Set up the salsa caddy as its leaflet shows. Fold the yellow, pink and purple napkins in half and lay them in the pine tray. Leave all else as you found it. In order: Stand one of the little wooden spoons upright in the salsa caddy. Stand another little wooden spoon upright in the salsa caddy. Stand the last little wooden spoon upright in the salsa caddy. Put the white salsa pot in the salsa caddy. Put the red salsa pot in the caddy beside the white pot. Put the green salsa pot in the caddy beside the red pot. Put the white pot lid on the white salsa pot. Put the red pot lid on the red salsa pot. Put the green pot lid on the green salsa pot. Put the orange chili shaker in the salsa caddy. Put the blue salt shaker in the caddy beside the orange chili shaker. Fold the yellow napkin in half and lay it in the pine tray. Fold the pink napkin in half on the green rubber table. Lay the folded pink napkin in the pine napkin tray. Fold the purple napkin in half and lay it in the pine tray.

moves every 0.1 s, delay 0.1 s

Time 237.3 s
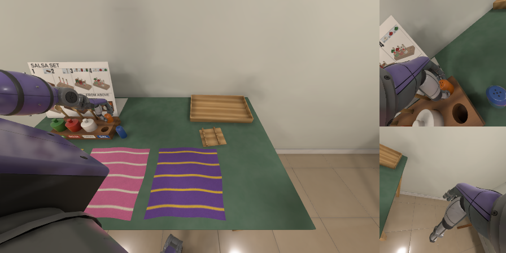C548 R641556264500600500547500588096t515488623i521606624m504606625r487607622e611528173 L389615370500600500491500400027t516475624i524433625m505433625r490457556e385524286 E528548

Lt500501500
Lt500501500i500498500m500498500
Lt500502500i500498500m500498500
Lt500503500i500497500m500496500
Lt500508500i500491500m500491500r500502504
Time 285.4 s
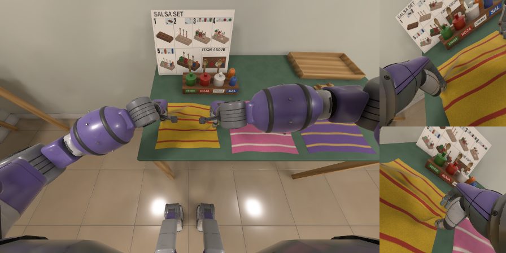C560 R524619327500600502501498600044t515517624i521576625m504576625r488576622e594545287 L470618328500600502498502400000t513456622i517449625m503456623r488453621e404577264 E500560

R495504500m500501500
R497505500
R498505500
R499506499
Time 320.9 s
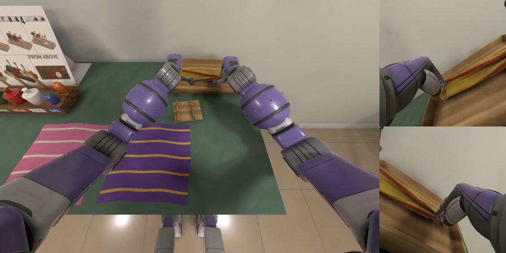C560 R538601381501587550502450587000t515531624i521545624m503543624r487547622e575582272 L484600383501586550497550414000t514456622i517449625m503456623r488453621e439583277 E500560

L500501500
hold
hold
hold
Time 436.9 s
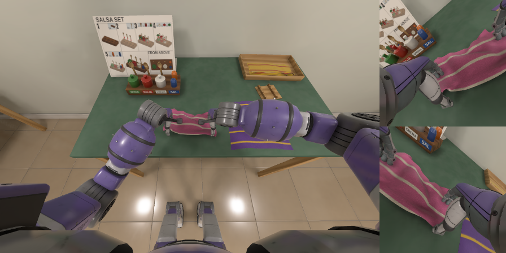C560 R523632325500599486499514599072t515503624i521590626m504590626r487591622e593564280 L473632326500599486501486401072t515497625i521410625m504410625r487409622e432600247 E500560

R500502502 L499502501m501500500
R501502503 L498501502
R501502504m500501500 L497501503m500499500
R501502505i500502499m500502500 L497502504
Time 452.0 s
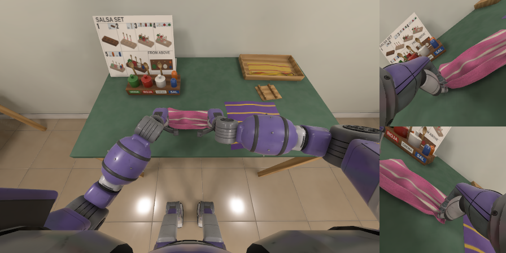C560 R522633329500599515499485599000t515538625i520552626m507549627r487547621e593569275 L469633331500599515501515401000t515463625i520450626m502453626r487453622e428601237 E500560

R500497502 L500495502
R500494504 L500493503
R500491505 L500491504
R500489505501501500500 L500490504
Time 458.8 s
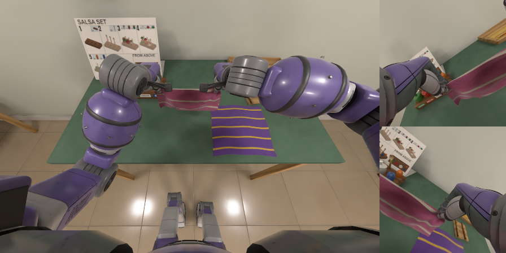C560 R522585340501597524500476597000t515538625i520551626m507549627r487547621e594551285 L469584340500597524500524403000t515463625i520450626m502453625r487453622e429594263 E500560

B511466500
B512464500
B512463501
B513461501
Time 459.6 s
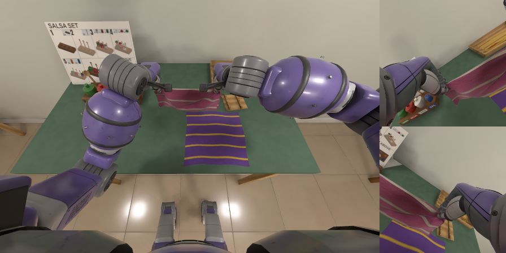C560 R522585340500597524500476597000t515538625i520551626m507549627r487547621e593551284 L468584339500597524500524403000t515463625i520449626m502453625r487453622e429594262 E500560

B514461500
B514461501
B513461501
B512461500
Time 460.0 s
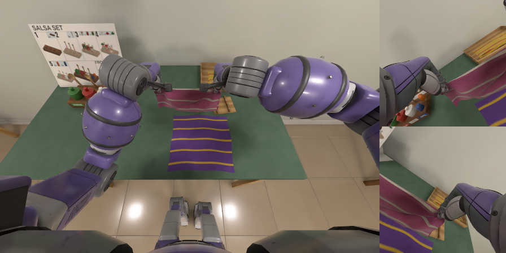C560 R522585340500597524500476597000t515538625i520551626m507550627r487547621e596551285 L468584339500597524500524403000t516463625i520449626m502454625r487453622e431594263 E500560

B512462500
B512463500
B512466501
B511467500
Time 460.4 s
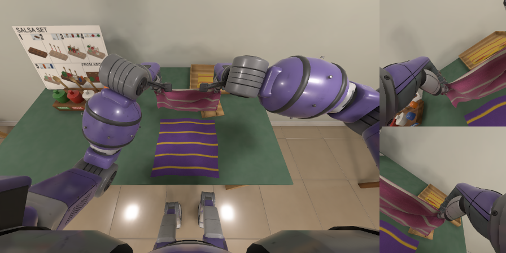C560 R522585340500597524500476597000t515538625i520551626m507550627r487547621e595551285 L468584339500597524500524403000t516463625i520449626m502454625r487453622e430594263 E500560

B511468500
B510470500
B509472501
B508474500
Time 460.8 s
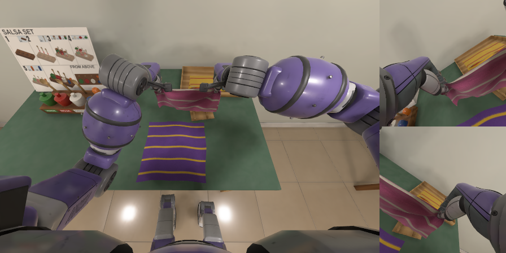C560 R522585340500597524500476597000t515538625i520551626m507550627r487547621e594551284 L468584339500597524500524403000t516463625i521449626m502454625r487453622e429594263 E500560

B508477500
B507479500
B506482500
B506484500
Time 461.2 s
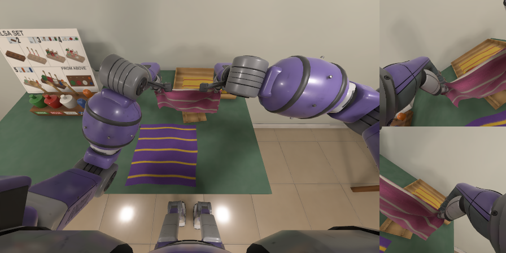C560 R522585340500597524500476597000t515538625i520551626m507550627r487547621e595551285 L468584339500597524500524403000t516463625i521449626m502454625r487453622e430594263 E500560

B505487500
B503490500
B502493500
B501495501
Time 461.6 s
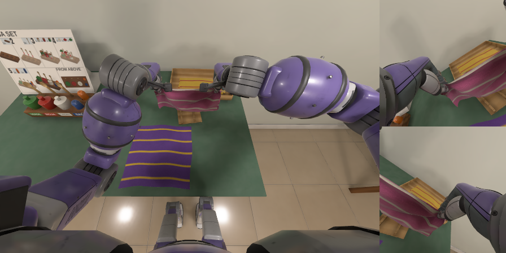C560 R522585340500597524500476597000t515538625i520551626m507550627r487547621e595551285 L468584339500597524500524403000t516463625i521449626m502454625r487453622e430594263 E500560

hold
hold
hold
hold
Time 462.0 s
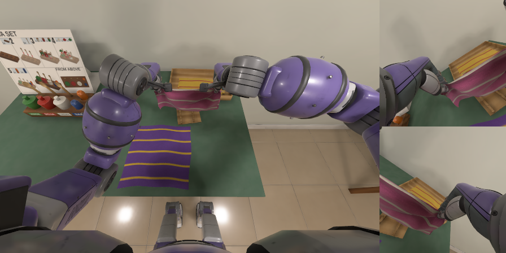C560 R522585340500597524500476597000t515538625i520551626m507550627r487547621e596551285 L468584339500597524500524403000t516463625i521449626m502454625r487453622e431594263 E500560

hold
hold
hold
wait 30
R502499505 L501499505
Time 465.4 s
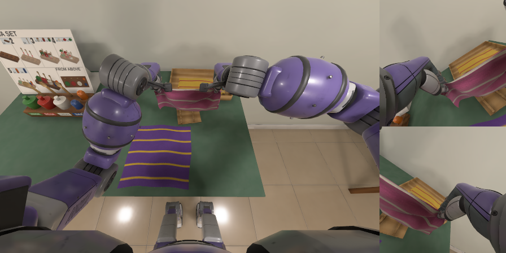C560 R522585340500597524500476597000t515538625i520551626m507550627r487547621e596551285 L469584339500597524500524403000t516463625i521449626m502454625r487453622e431594263 E500560

R503498510501500500500 L503498511501500500500
R505498516502500500500 L505498517502500500500
R506497520502500500500 L506497521502500500500
R507496523503501500500 L506496524503501500500
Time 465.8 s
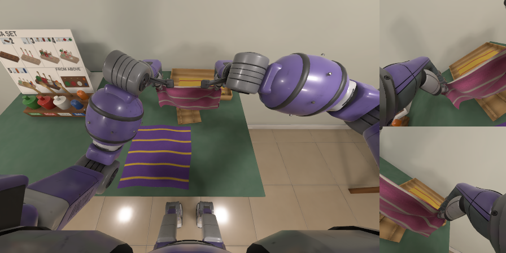C560 R524584345501597525500475597000t515538625i520551626m507550627r487547621e596550285 L470584345500597526500526403000t516463625i521449626m502454625r487453622e433592267 E500560

R507495525503501500500 L506496526503501500500
R507496526503500500500 L506497526503500500500
R507496526503500500500e499495503 L506496526503500500500
R507497525503501500500e498495504 L507497526503501500500
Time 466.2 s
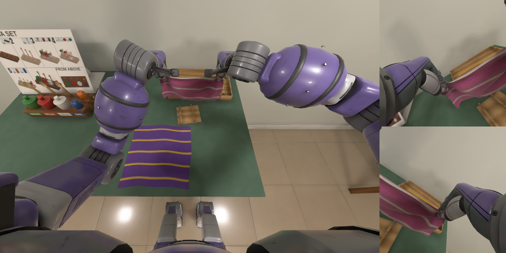C560 R526582354501596528500472596000t515538625i520551626m507550627r487547621e595549286 L472582355500596529500529404000t516463625i521449626m502454625r487453622e435590272 E500560

R506496524503501501500 L507496526503501500500e499488515
R506496525503500501500 L506497526503500500500e494486516
R507496525503500500500 L505496526503500500500e498487515
R506498524503501500500 L506497525503501499500e503490513
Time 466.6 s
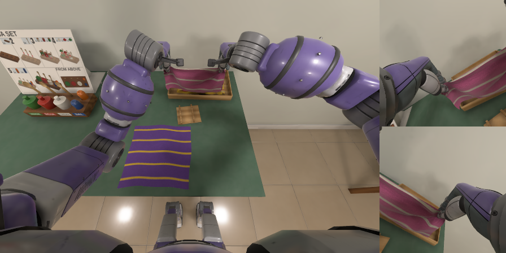C560 R529581366500595532501468595000t515538625i520551626m507550627r487547621e594548288 L475581366500595532499532405000t516463625i521449626m502454625r487453622e436585279 E500560

R506497524503501500500 L506496525503501499500e501488513
R506497525503500500500 L506498524503500500500e498485514
R506496524504500500500 L505497524503500500500e500486513
R506497524504500500500 L505498525503501500500e500486513
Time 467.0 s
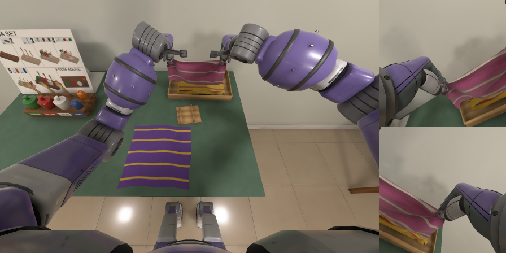C560 R532579376501593536502464593000t515538625i520551626m507550627r487547621e592547290 L478579377501593536498536407000t516463625i521449626m503454625r487453622e436579285 E500560

R506498524504500500500 L506498525504501500500e499485513
R505497524504500500500 L505497524504500499500e502487511
R504497523504501500500 L504497524504500499500
R504498524504501500500 L504497524504500500500
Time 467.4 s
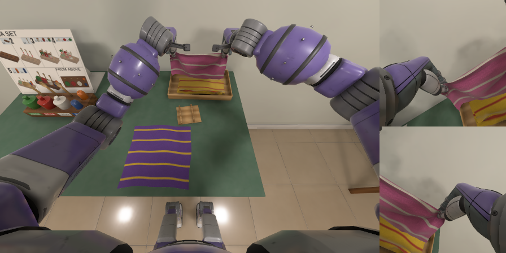C560 R534578388501591541502459591000t515538625i520551626m507550627r487547621e587547293 L480578390501591541498541409000t516463625i521449626m503454625r487453622e438572292 E500560

R505498524504500500500 L504498524504500500500
R505497524504500500500 L504498524504501500500
R504497523504500500500 L503498523504501500500
R503498523504500500500 L503497523504500500500
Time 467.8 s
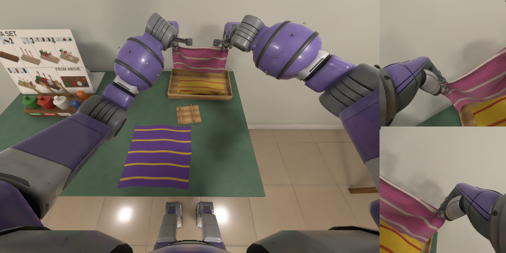C560 R536577398501589545502455589000t515538625i520551626m507550627r487547621e583547295 L482577399501589545497545411000t516463625i521449626m503454625r487453622e442568295 E500560

R504498523504501500500 L503498524504500500500
R504498523504501500500 L504498524504500500500
R503499522504500500500 L503498523504500499500
R503499521503500500500 L502498521504500499500
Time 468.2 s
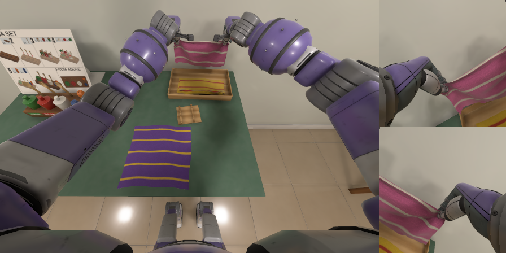C560 R538576409501586550503450586000t515538625i520551626m507550627r487547621e575546299 L483576411501587550497550414000t516463625i521449626m503454625r487453622e449560300 E500560

R503498519503500499500e483494508 L502498520504500500500
R502498516503500500500e486494506 L501499516
R502499511503500500500 L501499511502500500500
R501501506 L501500506
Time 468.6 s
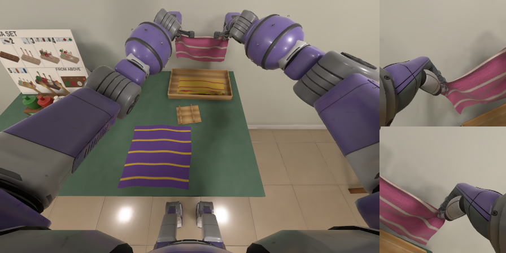C560 R539575416502584554503446584000t515538625i520551626m507550627r487547621e570545302 L484576418502584554497554416000t516463625i521449626m503454625r487453622e454553302 E500560

L500499502
R500499500
hold
hold
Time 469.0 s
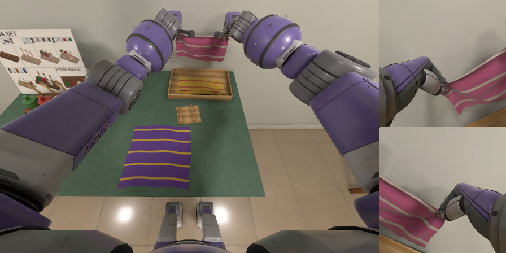C560 R539575418502584555503445584000t515538625i520551626m507550627r487547621e568545302 L484576420502584554497555416000t516463625i521449626m503454625r487453622e456551303 E500560

R500501500
R500508500499500500500e498513500 L500508500e500508501
R499519500e498532501 L500519500499500500500e500524502
R500530500498500500500e500547501 L500529500498500500500e500539502
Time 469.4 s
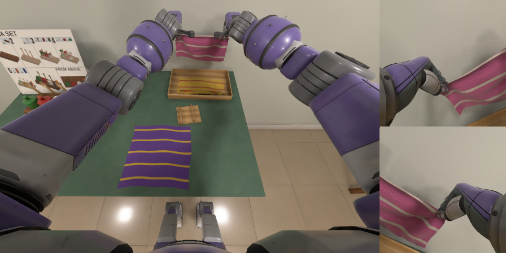C560 R539576418502584555503445584000t515538625i520551626m507550627r487547621e568546302 L484576420502584555497555416000t516463625i521449626m503454625r487453622e456552303 E500560

R501529501e499550501 L500529501e500544502
R501523500e498546500 L500523501e501541502
R500520500e498542500 L500520500e501537501
R500516500e497536501 L500516500e501533501
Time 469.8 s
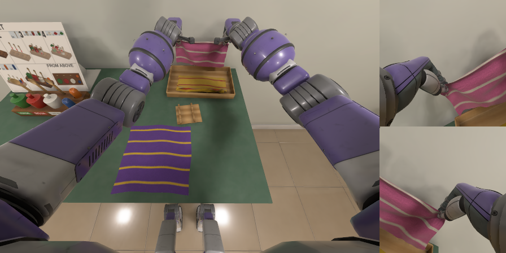C560 R539579411502585553503447585000t515538625i520551626m507550627r487547621e567559296 L484579413502585553497553415000t516463625i521449626m503454625r487453622e456562297 E500560

R500516500501501500500e496535501 L500515500e502531501
R500514500e494535501 L500514500501500500500e503530501
R500511500501500500500e492534501 L500511500e505529501
R500505501502500500500e491528501 L500504500501500500500e506522502
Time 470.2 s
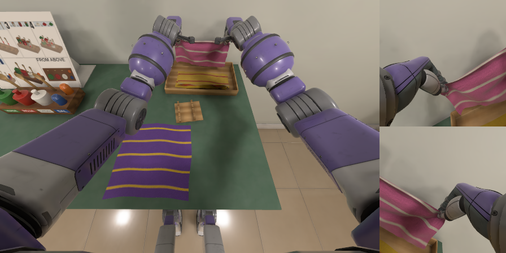C560 R539576408502585553503447585000t515538625i520551626m507550627r487547621e566562293 L484576410502585553497553415000t516463625i521449626m503454625r487453622e457563294 E500560

R500499501e492515501 L500498501e504510501
Re495504500 L500498500501500500500e502502500
L500500500
hold
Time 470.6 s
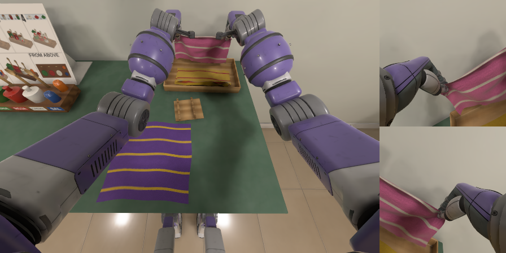C560 R539571407502584555503445584000t515538625i520551626m507550627r487547621e563564292 L484571409502584555497555416000t516463625i521449626m503454625r487453622e459564293 E500560

hold
hold
hold
hold
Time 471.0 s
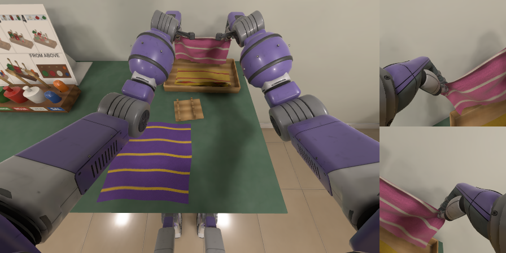C560 R539572407502584555503445584000t515538625i520551626m507550627r487547621e563565292 L484572409502584555497555416000t516463625i521449626m503454625r487453622e459564293 E500560

hold
hold
hold
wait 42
R500501501 L500501502
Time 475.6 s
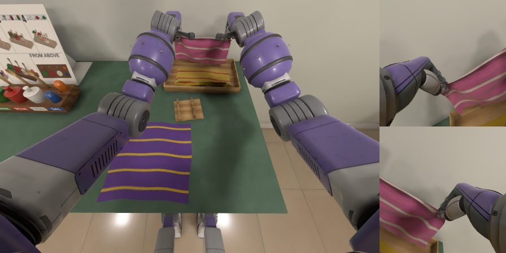C560 R539572407502584555503445584000t515538625i520551626m507550627r487547621e563565292 L484572409502584554497555416000t516463625i521449626m503454625r487453622e459564293 E500560

R501502503 L500503503e497496503
R501503505 L500504504e496495504
R500503505 L500506505e496494504
R500505504 L500506505e497495503
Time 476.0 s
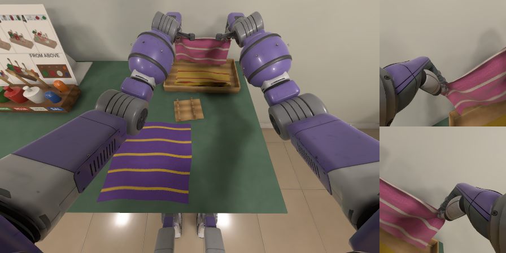C560 R539573409502584555503445584000t515538625i520551626m507550627r487547621e562564293 L484574410502584554497554416000t516463625i521449626m503454625r487453622e458562295 E500560

R500506503 L499507504e497496503
R500507502 L500509502e497498502
R500507501 L500509501500500501500e497499501
R501508499499500499500 L500509499e497502500
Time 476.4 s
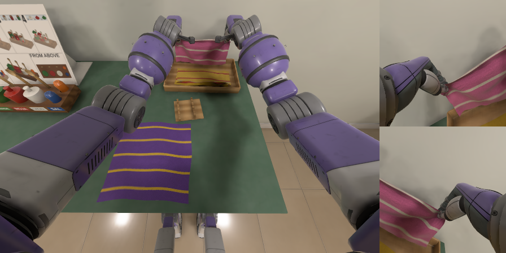C560 R539576410502584555503445584000t515538625i520551626m507550627r487547621e561564293 L484578412502584554497554416000t516463625i521449626m503454625r487453622e456561295 E500560

R501509497 L500509498e496504498
R501509495500500500500 L499510495e494507497
R500511493 L499511493e493510495
R500511491 L500512491
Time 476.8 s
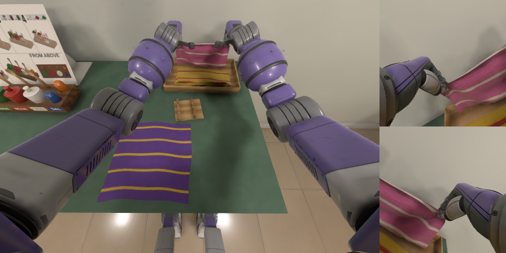C560 R540580408502584554503446584000t515538625i520551626m507550627r487547621e561566292 L484581410501584554497555416000t516463625i521449626m503454625r487453622e455562295 E500560

R500512490 L500511490
R500511491 L500511490
R501511491 L500511491
R501511490499500500500 L500510491499500500500
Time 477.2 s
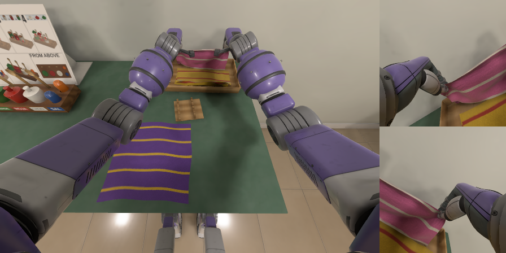C560 R540585403502584554503446584000t515538625i520551626m507550627r487547621e563571287 L484587405501584555497555416000t516463625i521449626m503454625r487453622e453569291 E500560

R500510490498500500500 L500510490498500500500
R500511490 L500510489
R500511489499500500500 L499510489498500500500
R500510489499500500500 L499509490
